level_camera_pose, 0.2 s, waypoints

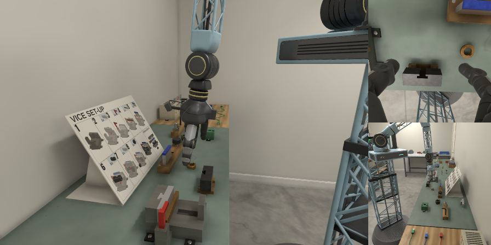R 20 280 672, -13 99 4, 20 -1 98, 103, tips 0 -65 176, 30 125 156, 0 62 178, -30 122 159. Base. Camera 401, 0 26 96, 100 0 0
R505570418487599504520499598103t500500500i500500500m500500500r500500500 B500500500

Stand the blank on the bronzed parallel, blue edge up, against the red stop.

R497570429493600502519499598104i500499500r500503497
